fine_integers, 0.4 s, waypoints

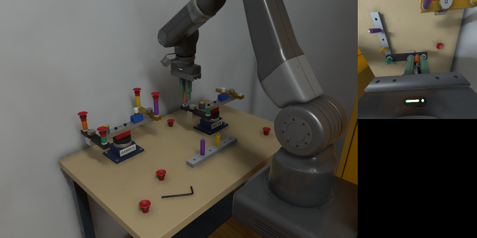R 562 -107 970, -1 0 -100, 100 -1 -1, 14. Base. Camera -165 622 1380, 65 -62 -44, -70 -72 -2
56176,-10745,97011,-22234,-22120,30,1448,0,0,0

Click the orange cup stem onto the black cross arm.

58234,-12296,96377,-22271,-22147,15,47,-17,-3,0
